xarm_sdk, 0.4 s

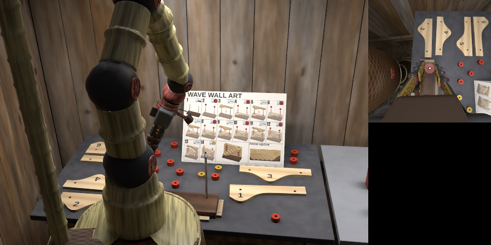R 416 -11 231, 4 43 -90, 99 -11 -1, 27. Camera -888 -145 1015, 88 1 -47, -2 -100 -4
arm.set_servo_cartesian([416.4, -11.4, 230.8, -179.7, -25.6, 83.6])
arm.set_gripper_position(171)

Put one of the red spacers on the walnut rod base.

arm.set_servo_cartesian([416.6, -11.4, 149.5, -180.0, -25.5, 83.4])
arm.set_gripper_position(100)
